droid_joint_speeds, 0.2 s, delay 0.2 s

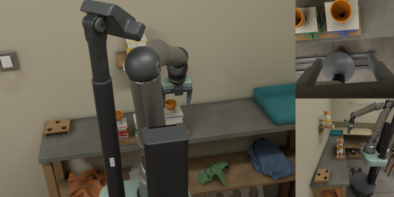R joints 28 -18 0 133 7 54 -32, 319 -123 213, 21 0 -98, 0 -100 0, 90. Torso joints 476. Base. Camera -904 127 936, 87 -10 -49, -14 -99 -6

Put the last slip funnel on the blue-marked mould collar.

done
